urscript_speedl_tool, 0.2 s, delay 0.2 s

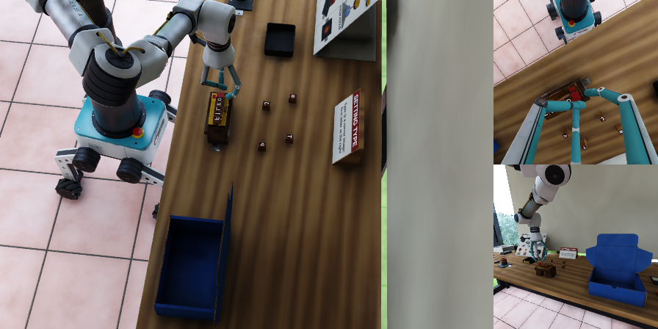R -53 1461 1050, -1 100 0, 90 0 43, 33, tips 0 16 188, 23 13 200, -23 13 200. Base. Camera 1568, 1 87 49, 100 -2 0

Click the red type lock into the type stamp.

speedl(in_tool([0.000, 0.000, 0.000, 0.00, 0.00, 0.00]), a=5)
rq_move(213)
set_thumb([0.000, -0.010, 0.003])
set_index([0.000, 0.000, 0.000])
set_middle([0.000, 0.000, 0.000])
set_base([0.000, 0.000, 0.00])
